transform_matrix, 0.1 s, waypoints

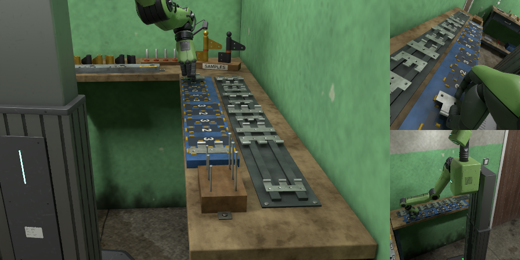R 418 -350 34, 14 -12 -98, -99 -11 -13, 6, tips 17 31 107, 18 61 108, 6 43 68, -10 41 59. Base. Camera -996 -505 406, 92 10 -37, 11 -99 0
matrix: 0.094 -0.985 0.142 0.418 -0.986 -0.112 -0.124 -0.350 0.138 -0.128 -0.982 0.034; gripper: 0.006; thumb: 0.017 0.031 0.107; index: 0.018 0.061 0.108; middle: 0.006 0.043 0.068; ring: -0.010 0.041 0.059
base: 0.000 0.000 0.000

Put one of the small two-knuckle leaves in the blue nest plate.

matrix: 0.095 -0.985 0.141 0.418 -0.986 -0.113 -0.123 -0.349 0.137 -0.127 -0.982 0.020; gripper: 0.003; thumb: 0.017 0.033 0.106; index: 0.018 0.057 0.107; middle: 0.006 0.044 0.068
base: 0.000 0.000 -0.001
